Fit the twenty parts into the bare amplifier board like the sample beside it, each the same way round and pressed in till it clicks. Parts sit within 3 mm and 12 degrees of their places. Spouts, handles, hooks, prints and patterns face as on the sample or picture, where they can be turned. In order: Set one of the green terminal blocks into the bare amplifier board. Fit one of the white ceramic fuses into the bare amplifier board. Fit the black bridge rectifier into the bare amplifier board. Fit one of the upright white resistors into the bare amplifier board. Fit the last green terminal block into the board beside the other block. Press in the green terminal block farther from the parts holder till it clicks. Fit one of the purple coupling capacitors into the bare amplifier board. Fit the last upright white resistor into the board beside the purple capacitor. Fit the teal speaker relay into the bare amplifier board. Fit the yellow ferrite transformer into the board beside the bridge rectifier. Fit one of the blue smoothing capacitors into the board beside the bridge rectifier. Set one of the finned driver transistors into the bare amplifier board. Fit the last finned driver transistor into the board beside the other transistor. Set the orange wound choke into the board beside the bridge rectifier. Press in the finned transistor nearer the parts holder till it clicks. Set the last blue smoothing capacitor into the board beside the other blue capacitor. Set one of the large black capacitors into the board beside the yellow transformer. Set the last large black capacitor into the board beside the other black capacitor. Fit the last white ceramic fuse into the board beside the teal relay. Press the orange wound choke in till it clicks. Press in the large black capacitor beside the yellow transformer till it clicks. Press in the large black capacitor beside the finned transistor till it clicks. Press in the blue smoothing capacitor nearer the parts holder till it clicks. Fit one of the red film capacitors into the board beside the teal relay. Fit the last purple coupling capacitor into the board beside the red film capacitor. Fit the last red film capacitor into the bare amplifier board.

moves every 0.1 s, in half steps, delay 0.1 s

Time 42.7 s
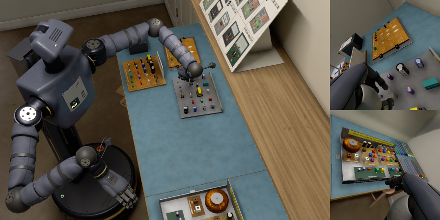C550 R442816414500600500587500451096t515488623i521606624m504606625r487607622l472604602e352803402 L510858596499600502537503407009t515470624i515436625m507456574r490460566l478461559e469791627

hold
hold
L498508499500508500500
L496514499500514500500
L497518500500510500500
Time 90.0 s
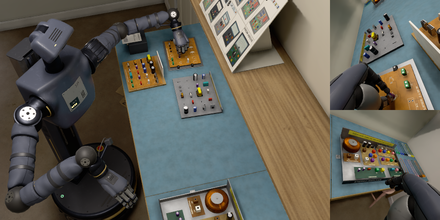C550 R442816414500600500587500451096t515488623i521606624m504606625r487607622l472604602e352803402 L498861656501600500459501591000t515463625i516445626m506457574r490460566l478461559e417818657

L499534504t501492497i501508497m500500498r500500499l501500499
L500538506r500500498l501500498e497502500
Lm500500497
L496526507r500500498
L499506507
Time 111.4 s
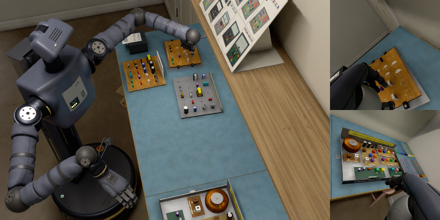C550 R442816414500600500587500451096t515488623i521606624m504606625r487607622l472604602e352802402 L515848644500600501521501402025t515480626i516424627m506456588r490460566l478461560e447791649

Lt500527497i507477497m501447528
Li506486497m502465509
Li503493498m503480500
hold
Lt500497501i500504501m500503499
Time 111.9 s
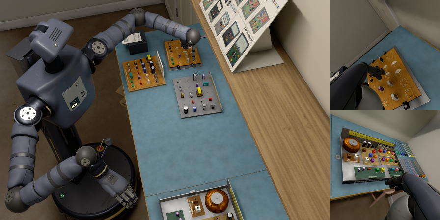C550 R442816414500600500587500451096t515488623i521606624m504606625r487607622l472604602e352802402 L515848644500600501521501402096t515512623i524395624m506397626r490460566l478461560e447791649

L503500497t500488501i500512501m500511499
L504502493t500485501i500512501m500511500
L506502484t500488500i500511500m500512500
L510502477t500490500i500510500m500512501
L512504471t500487500i500511500m500512500
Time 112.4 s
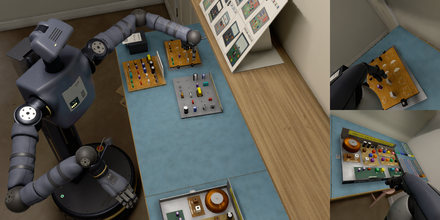C550 R442816414500600500587500451096t515488623i521606624m504606625r487607622l472604602e352802402 L516848641500600501522501402072t515497624i523409626m506410625r490460566l478461560e448792649

L515504468t500486500i500510500m500512500
L515504465t500489500i500511500m500512500
L515504465t500491500i500511500m500512500
L516502466t500491500i500512500m500511500
L516502466502502501500t500491500i500506500m500506500e525506477
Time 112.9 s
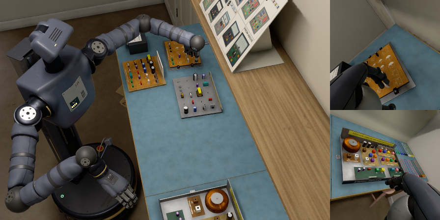C550 R442816414500600500587500451096t515488623i521606624m504606625r487607622l472604602e352802402 L520849632499600501522501402037t515480625i524426626m506429626r490460566l478461560e453797644

L513504466t500497500i500506500m500504500
L513504466501500498500t500497500
L513504466t501496499i500505499m500503499r500500499e523500477
L515504465t500498500i500501500m500500499r499500500e523492477
L515502465t500499500m500499500e525494474
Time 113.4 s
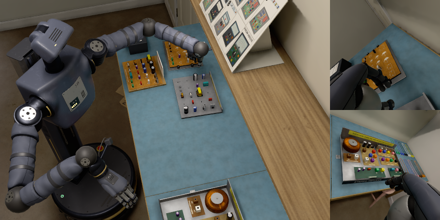C550 R442816414500600500587500451096t515488623i521606624m504606625r487607622l472604602e352803402 L524850623500600502521502402022t515472624i524435625m506435625r490460566l478461560e460798637

L515502465i500499500e521498476
L516504466e524498473
L515504468r501500500e520502475
L513502466502502501500e522498472
L515504465
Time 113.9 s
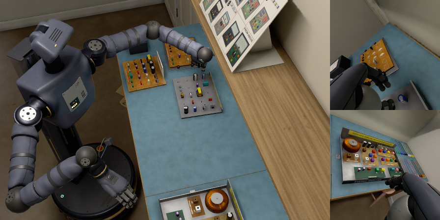C550 R442816414500600500587500451096t515488623i521606624m504606625r487607622l472604602e352803402 L528851613499600502521503402023t515472624i524434625m506434625r490460566l478461560e466798630

L516504466
L515504465
L513502466e516498472
L513504469e516496472
L512506474
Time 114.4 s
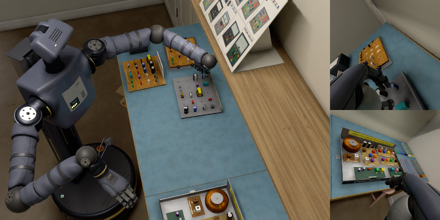C550 R442816414500600500587500451096t515488623i521606624m504606625r487607622l472604602e352803402 L532852604499600503520503402023t515472624i524434625m506434625r490460566l478461560e471798622

L508508478
L505518486
L502526494
L501524498
L500518500
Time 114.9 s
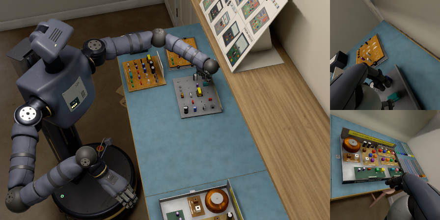C550 R442816414500600500587500451096t515488623i521606624m504606625r487607622l472604602e352803402 L534857600499600503520503402023t515472624i524434625m506434625r491460566l478461560e473799617

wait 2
L500500500
L500500500
hold
L499506502
L497514500
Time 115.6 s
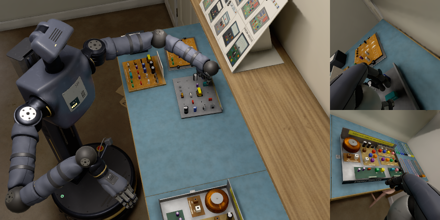C550 R442816414500600500587500451096t515488623i521606624m504606625r487607622l472604602e352803402 L534858599499600503520503402023t515472624i524434625m506434625r491460566l478461560e473800617

L497518500500498500500
L500520500
L500514500
L500508500t500495500i500504500m500505500
Li500505500
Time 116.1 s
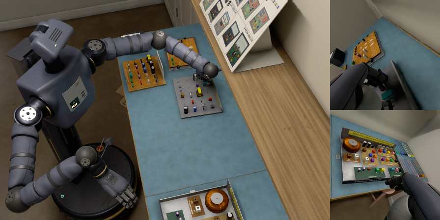C550 R442816414500600500587500451096t515488623i521606624m504606625r487607622l472604602e352803402 L534863600499600503521503402023t515472624i524434625m506434625r491460566l478461560e473802616

Lt500495500i500505500m500506500
Lt500495500i500505500m500506500
Lt500495500i500505500m500506500
Lt500495500i500505500m500506500
Lt500496498i500502499m500503498
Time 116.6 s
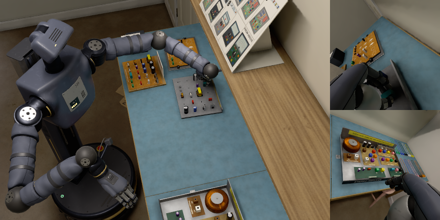C550 R442816414500600500587500451096t515488623i521606624m504606625r487607622l472604602e352803402 L534863600499600503521503402010t515466625i524441626m506441626r491460566l478461560e473802616

Lt501487495i499505497m499506496r500499498l500500498
Lt502478491i498509496m499509494r500500497l501500497
Lt502476491i498510496m499510495
Lt502478491r500500497l501499497
L500492500r500500497
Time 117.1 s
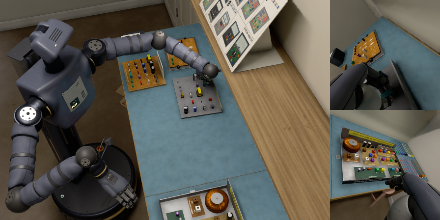C550 R442816414500600500587500451096t515488623i521606624m504606625r487607622l472604602e352803402 L534863600499600503521503402007t515464624i524442625m506443625r491460563l479461557e473802616

L500484500i498511496l500500498
L500476500t502479492m500511495r499500497l500500498
L499468502
L496450505500504500500r500499497l500499498
L492432512500510500500e493456526
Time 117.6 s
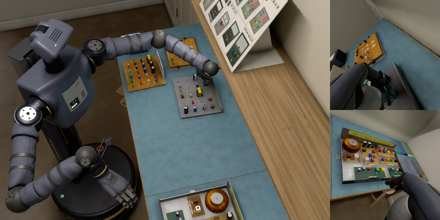C550 R442816414500600500587500451096t515488623i521606624m504606625r487607622l472604602e352803402 L534858600499600503521503402007t515464624i524442625m507443625r490460559l479460554e473801617

L479422527500520500500e475446553
L465426546500532500500r499499498l500499498e457452577
L451444566500546500500
L441464576500556500500
L438482581500560500500r500498499
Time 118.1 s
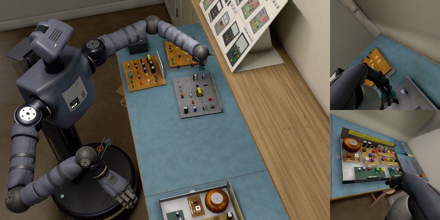C550 R442816414500600500587500451096t515488623i521606624m504606625r487607622l472604602e352803402 L526840610500600503495503400007t515464624i524442625m507443625r490459556l478459551e463789634

L436496582500562500500
L435500581499562502500
L435498581500562500500
L435498584500562500500e344498555
L435500584500562500500e339502535
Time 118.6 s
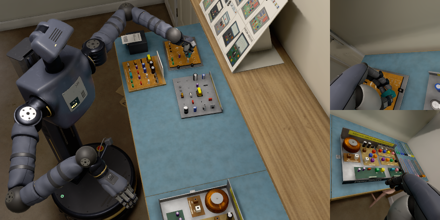C550 R442816414500600500587500451096t515488623i521606624m504606625r487607622l472604602e352803402 L509838632502600502440503420007t515464624i524442625m507443625r490457556l478459551e427787659

L435502584499562502500e345500516
L436502582499560502500e361496501
L445502572500554500500e390496492
L456508560501544498500e421500490
L472526542501530498500
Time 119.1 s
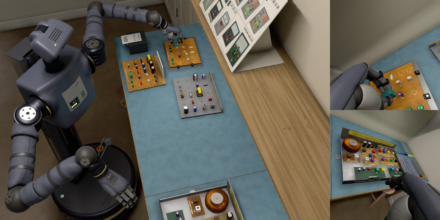C550 R442816414500600500587500451096t515488623i521606624m504606625r487607622l472604602e352802402 L492838654502600501406502465007t515464624i524442625m507443625r490457556l478459551e389787663

L485542524500518500500
L494554510500508500500
L497560503
Re500502500 L498560499e504520501
L498554499e510522501
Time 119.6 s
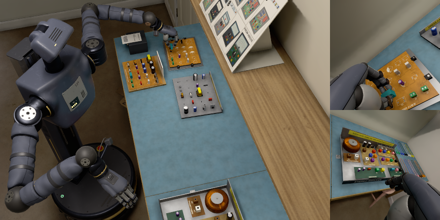C550 R442816414500600500587500451096t515488623i521606624m504606625r487607622l472604602e352802402 L487850661503600501402503480007t515464624i524442625m507443625r490457556l478459551e383789662

L500540500
L500526500
L501510498
hold
L500500500
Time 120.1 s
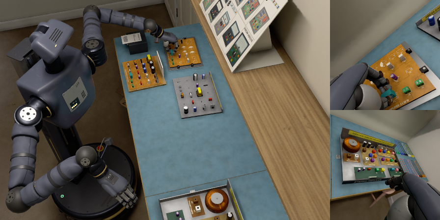C550 R442816414500600500587500451096t515488623i521606624m504606625r487607622l472604602e352803402 L487860661503600501402503480007t515464624i524442625m507443625r490457556l478459551e384792663

hold
L500500500500502500500
L500502500500506500500
L500504503500508500500
L500506503
L500506500500502500500
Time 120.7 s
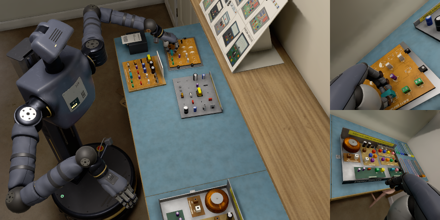C550 R442816414500600500587500451096t515488623i521606624m504606625r487607622l472604602e352803402 L487860661503600501401503483007t515464624i524442625m507443625r490457556l478459551e385792663

L500506500t503478492
L500508500
L498510499
L500508500
L500506500
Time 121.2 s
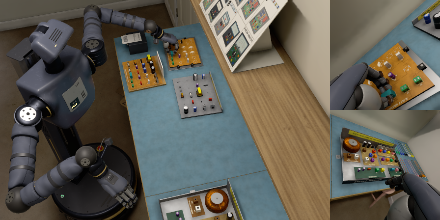C550 R442816414500600500587500451096t515488623i521606624m504606625r487607622l472604602e352803402 L487862661503600501401503484007t515464624i524442625m507443625r490457556l478459551e385792663

hold
hold
L500512500t504472488i497513495m498514493
L500518500t504471487i497514495
L498526499
L499532502t505471486i498514494
